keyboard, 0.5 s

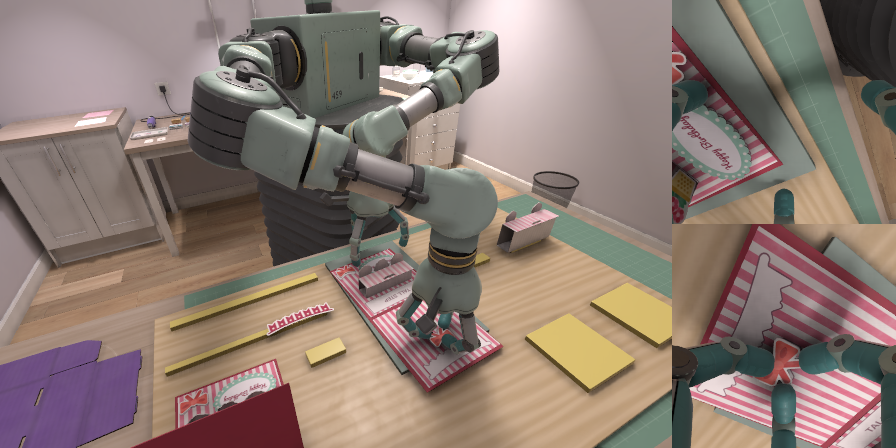R 136 435 350, 0 100 0, -47 0 88, 22, tips 0 -16 132, 18 10 132, -18 10 132. L 53 426 601, 2 100 4, -46 -2 89, 119, tips 0 68 147, 59 -34 147, -59 -34 147. Base. Camera 459, -3 53 85, 100 6 0

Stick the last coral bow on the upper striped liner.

R> a1 f7 w4 x4 L> z2 index 0 -1 -1
